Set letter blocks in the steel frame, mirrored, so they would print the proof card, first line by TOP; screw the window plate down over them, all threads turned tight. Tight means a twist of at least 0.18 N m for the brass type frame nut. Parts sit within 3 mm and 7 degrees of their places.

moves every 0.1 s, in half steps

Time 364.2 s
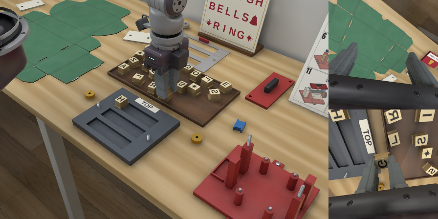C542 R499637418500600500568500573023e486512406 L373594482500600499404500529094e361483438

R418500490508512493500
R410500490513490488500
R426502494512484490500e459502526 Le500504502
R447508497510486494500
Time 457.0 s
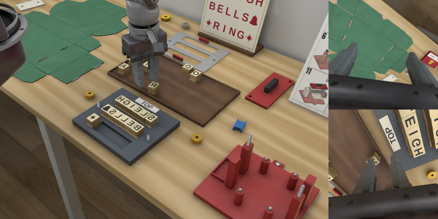C542 R489639434500600500413500451030e479515418 L373594482500600499404501529094e360485436

R566498562500594498500
R564498561500600498500
R564498561500600498500
R563500559500596498500
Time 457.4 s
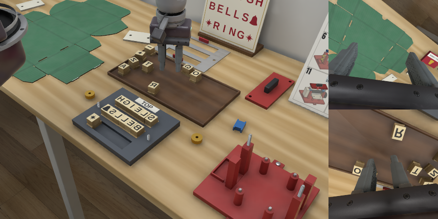C542 R504639448500600499403500523030e483522419 L373594482500600499404501529094e360485436

R556500553502580498500
R545498545502556498500
R532502530500532498500
R515512514
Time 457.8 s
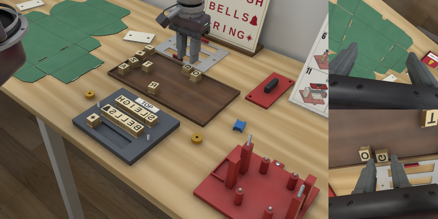C542 R515640458500600499422500563030e485532420 L373594482500600499404501529094e360485436

R503514505502502498500
hold
R498500498
R498498498500500500500
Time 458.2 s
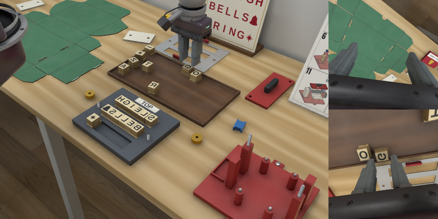C542 R515642459500600500423500564030e486534420 L373594482500600499404501529094e360485436

hold
hold
R497510497
R495524497500498500500
R497528497
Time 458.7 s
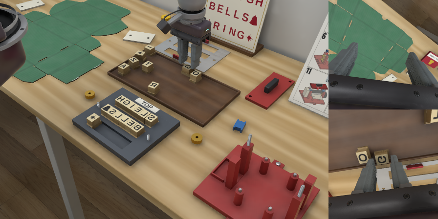C542 R515645458500600500423500563030e486537420 L373594482500600499404501529094e360485436

R498524498
R498512500
R498502500500500500470
hold
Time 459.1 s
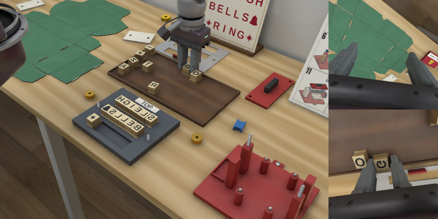C542 R515648458500600500423500563030e486540421 L373594482500600499404501529094e360485436

hold
hold
R498494498
R498482498
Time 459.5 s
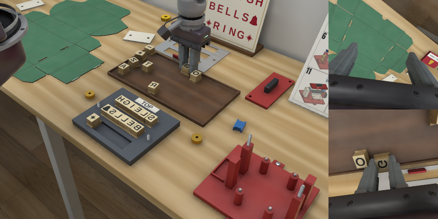C542 R515648458500600500423500563023e486540420 L373594482500600499404501529094e360485436

R497468497
R492460492500504500500
R483460482500514500500
R470470467500540500500
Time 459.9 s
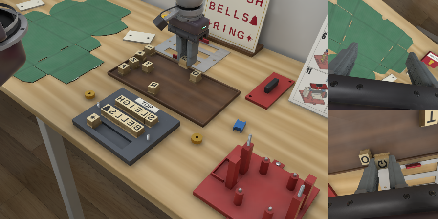C542 R513640456500600500429500570023e485531420 L373594482500600499404501529094e360485436

R461482455500566500500
R452488447498586500500
R447488441498598502500
R446490439500604502500
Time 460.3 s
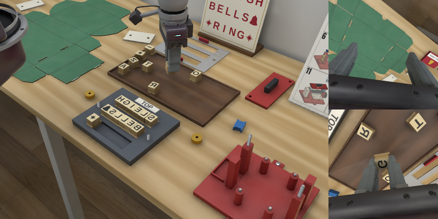C542 R502637444500600500488500599023e483520418 L373594482500600499404501529094e360485436

R446494439500606500500
R447496441498602500500
R445498441498594500500
R439498433500572500500
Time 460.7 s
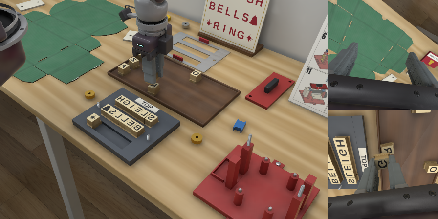C542 R490637431500600500558500582023e480514416 L373594482500600499404501529094e360485437

R431498421500546500500
R421498411500522502500
R416498406500504500500
R419500411506496493500
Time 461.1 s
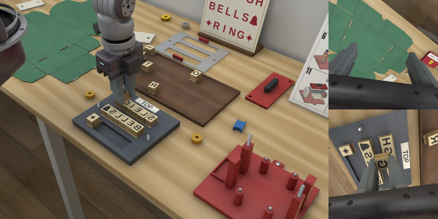C542 R474637412501600501569498573023e476510413 L373594482500600499404501529094e360485437

R430504419513494488500
R448504439512494490500
R465508462508496493500
R484518480503496497500
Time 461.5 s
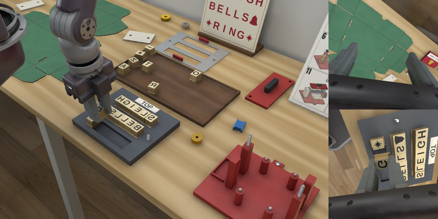C542 R463639400508599509565489575023e471516413 L373594482500600499404501529094e360485437

R495526493502498498500
R500518500
hold
R498498498
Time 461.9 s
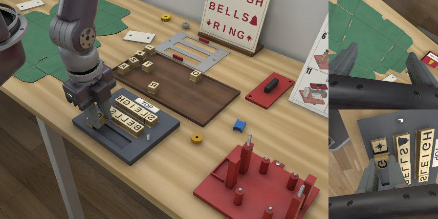C542 R463643400508599510565488575023e472521414 L373594482500600499404501529094e360485437

hold
hold
hold
R500506502
R497514503
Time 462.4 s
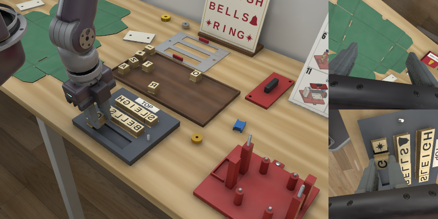C542 R463643400508599510565488575023e472521414 L373594482500600499404501529094e360485437

R495514503502502498500
R496510499
R498506498500500500500
R498502498497500503500
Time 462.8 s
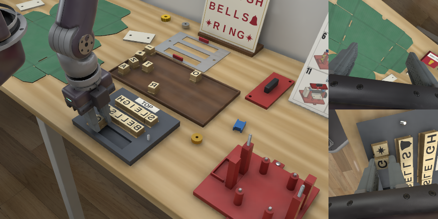C542 R463646400508599510565487575023e471524415 L373594482500600499404501529094e360485437

R498502498492500507500
R500504500488500510500
R500506500490500510500
R500506502492500508500
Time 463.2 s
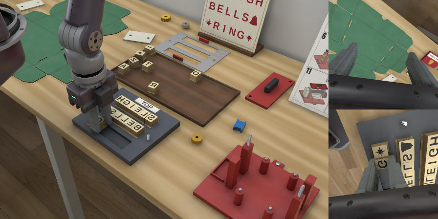C542 R463647401502600503566496575023e472524415 L373594482500600499404501529094e360485437

R498504502
hold
R498500500
hold
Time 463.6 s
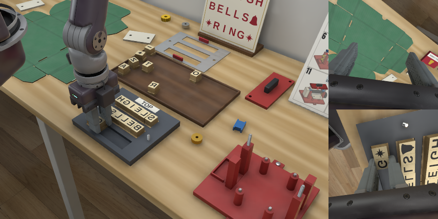C542 R463648401500600501566499575023e473524416 L373594482500600499404501529094e360485437

hold
R498500500500500500510
R498500500500500500507
hold
hold
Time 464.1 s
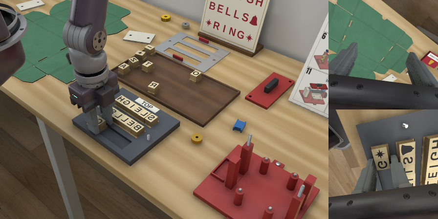C542 R462648401500600501566499575030e472524416 L373594482500600499404501529094e360485437

R500490498
R500478498
R501470504500496500500
R502470517500490500500
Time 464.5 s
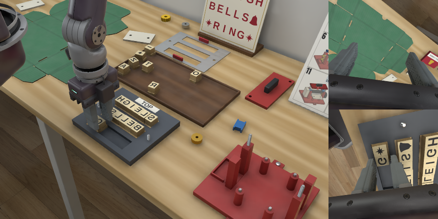C542 R463644402500600501565499576030e472520415 L373594482500600499404501529094e360485437

R507474534500472500500
R511482554498446500500
R515488573498436502500
R519492590500440502500
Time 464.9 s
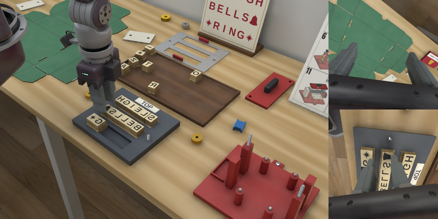C542 R465640413500600500536500593030e468513418 L373594482500600499404501529094e360485437

R522494603500454500500
R524496614500472500500
R524496614502468500500
R523498608502446500500
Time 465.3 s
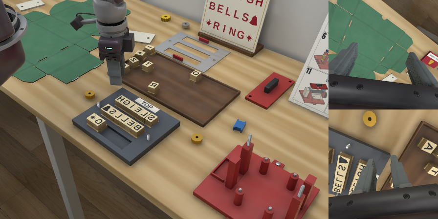C542 R470639438500600500506500600030e464514423 L373594482500600499404501529094e360485436

R521498601502426500500
R519498592502416500500
R515498579502428500500
R513498562502450500500
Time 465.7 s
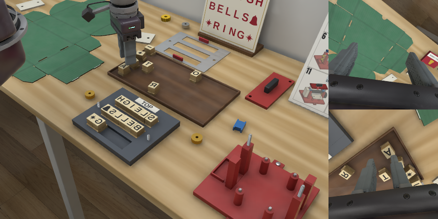C542 R474639458500600499452500587030e463520428 L373594482500600499404501529094e360485436

R509504541502472500500
R504514519
R501514506
hold
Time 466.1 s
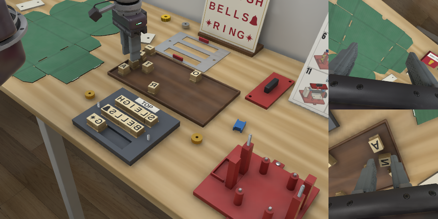C542 R475641464499600500441500581030e463525430 L373594482500600499404501529094e360485436

hold
hold
hold
R500506500500500498500
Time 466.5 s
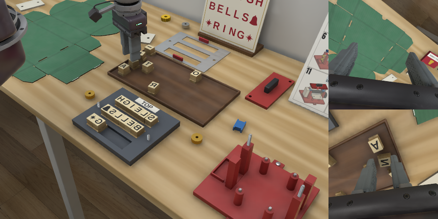C542 R475641464499600500441500581030e463525430 L373594482500600499404501529094e360485436

R500516500
R498520500
R498520500
R498518500
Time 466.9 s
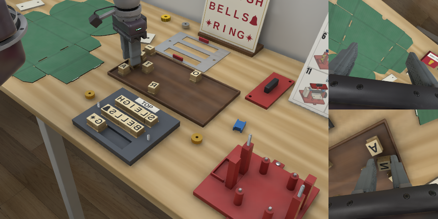C542 R475646465500600500441500581030e463529431 L373594482500600499404501529094e360485436

R500514498
R500508498
R500500498500500498470
R498498498
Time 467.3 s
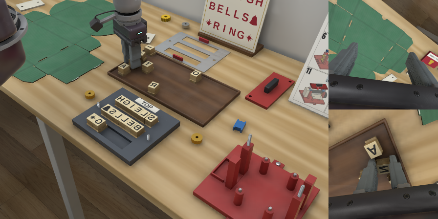C542 R475648465501600500441500581023e463531431 L373594482500600499404501529094e360485436

hold
hold
R500496500
R500482500
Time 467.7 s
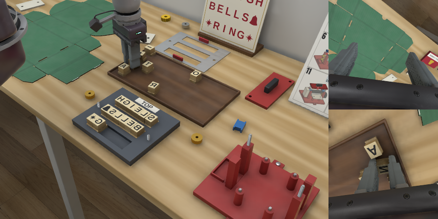C542 R475648465501600500441501581023e463531431 L373594482500600499404501529094e360485436

R498468498500500502500
R497462487500496502500
R497462477500486502500
R496472462500462502500
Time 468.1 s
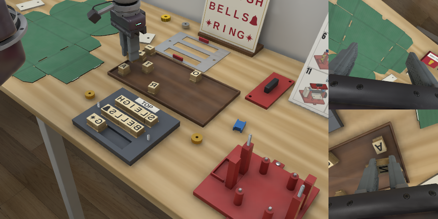C542 R475640462500600500434500575023e463523429 L373594482500600499404501529094e360485436

R495482450500436500500
R493488441500416500500
R492490433500404500500
R492492433500402500500
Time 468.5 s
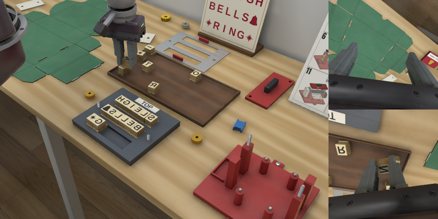C542 R473638448500600501402500520023e464516425 L373594482500600499404501529094e360485436

R490494432498408500500
R489496418498432500500
R489496403500458500500
R488498389
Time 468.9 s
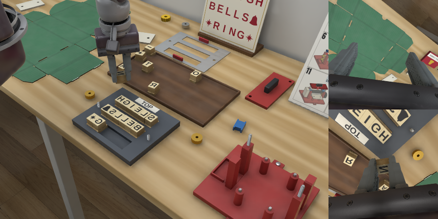C542 R472637430500600501403501476023e466511420 L373594482500600499404501529094e360485437

R485500380498496502500
R486500395497476503500
R488500413495444505500
R490500426494426507500
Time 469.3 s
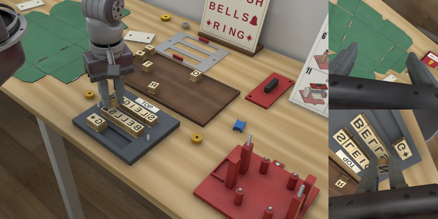C542 R469638408497600498414497449023e473511413 L373594482500600499404501529094e360485437

R490502434492428510500
R490506444492450510500
R491508455494474507500
R496518472
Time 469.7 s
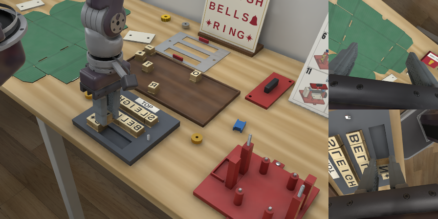C542 R468640397493599492435489425023e478513408 L373594482500600499404501529094e360485437

R498524491498498502500e512530511 Le500502500
R498516500
hold
hold
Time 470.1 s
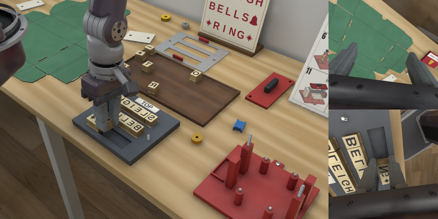C542 R468643396492599491435488425023e480517410 L373594482500600499404501529094e360485436

hold
R498506502
R495512505
R495512503502500498500
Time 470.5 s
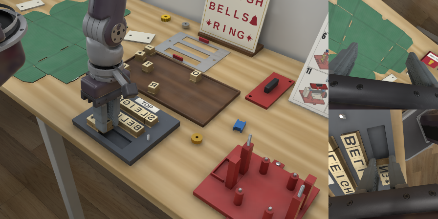C542 R467645397492599491435488425023e479519411 L373594482500600499404501529094e360485436

R498510502
R500506500
R500502500502500498500
R500502500508500493500
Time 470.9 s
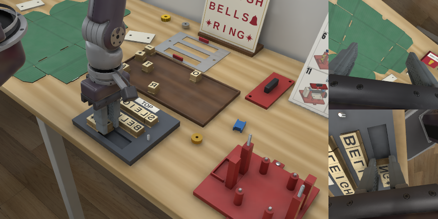C542 R467646398494600493435491425023e479521411 L373594482500600499404501529094e360485436

R498502498513500488500
R498504498511500488500
R498506500508500493500
R498506500
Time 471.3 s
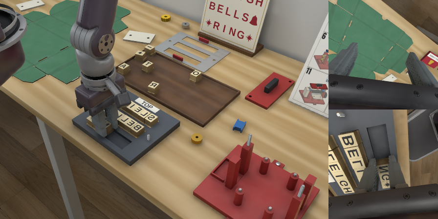C542 R467647397500600501435501424023e478523411 L373594482500600499404501529094e360485436

R498502500
R498500500
hold
hold
R498498500500500498510
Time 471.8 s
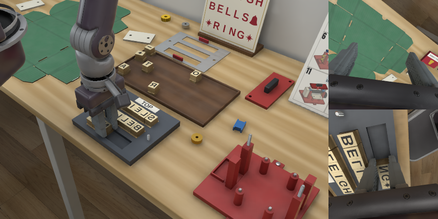C542 R467648398500600501434501424023e478524411 L373594482500600499404501529094e360485436

R498498500500500498507
hold
hold
hold
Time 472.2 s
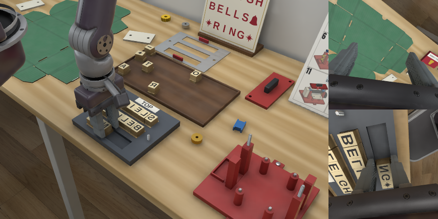C542 R466648398501600501435501424030e477524411 L373594482500600499404501529094e360485436

hold
R498496498
R498484498
R500472500500500502500
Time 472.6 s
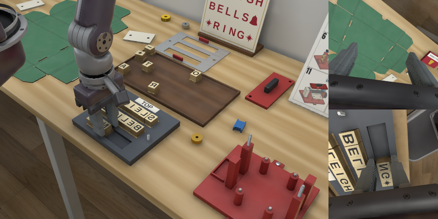C542 R466645398501600501435501424030e477522411 L373594482500600499404501529094e360485436

R503470513500498502500
R508472530500494500500
R513478560500488500500
R521484589498482500500
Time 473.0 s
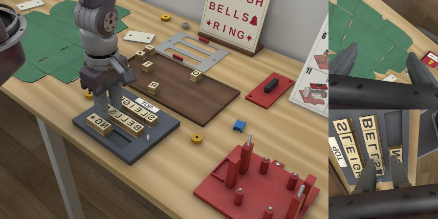C542 R469640408500600500440501420030e474514413 L373594482500600499404501529094e360485436

R527490610498482500500
R529494621500482502500e483496539 Le500502500
R532496626502474500500
R532498624502462500500
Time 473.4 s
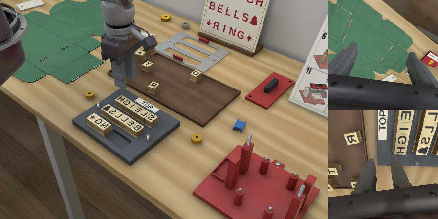C542 R475639435500600500455500410030e469513421 L373594482500600499404501529094e360485436

R530498617502436500500
R527498610502410500500
R527500610502398500500
R527500610502396500500
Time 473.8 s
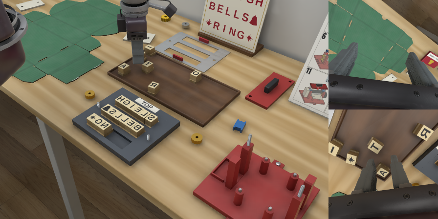C542 R481639460500600499521499402030e467520427 L373594482500600499404501529094e360485436

R526500606502400500500
R525498600504408501500
R521498582504430501500
R517502563502456498500
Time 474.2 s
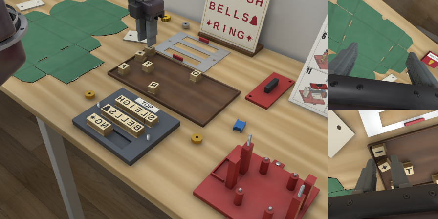C542 R486639481500600499573500432030e467534432 L373594482500600499404501529094e360485436

R511510535502480498500
R504516511502494500500
R500512500
R500504498
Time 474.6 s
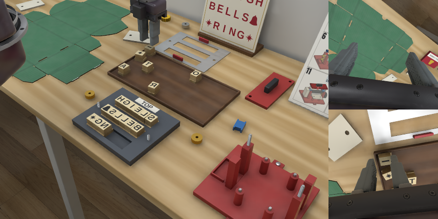C542 R487641484500600499577500436030e466542432 L373594482500600499404501529094e360485436

hold
hold
R501506496
R503516495502500498500
R503520497
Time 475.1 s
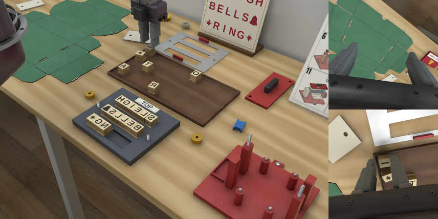C542 R487643484500600500577500436030e467544432 L373594482500600499404501529094e360485436

R503522497
R500520498
R498516498
R498508498e500510502
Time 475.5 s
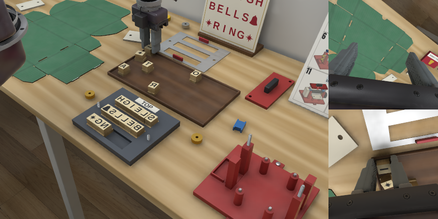C542 R488648484500600500577500436030e467549431 L373594482500600499404501529094e360485436

R498500498500502500470e501500506 Le503500505
Re499498504
hold
hold
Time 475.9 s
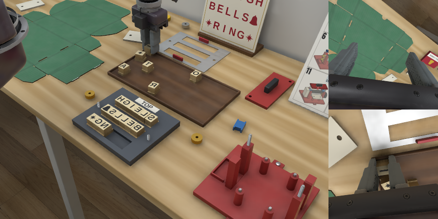C542 R487648483500600500576500435023e467548432 L373594482500600499404501529094e360485436

R500496498
R498484498
R499470496
R498462489
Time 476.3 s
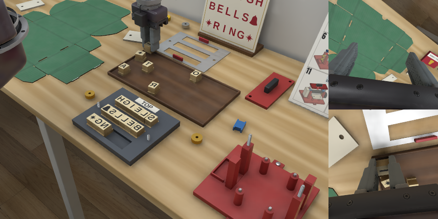C542 R488645483500600501576500435023e467545432 L373594482500600499404501529094e360485436

R496460481498506500500
R489468457498526500500
R485476429500548500500
R482482404500570502500
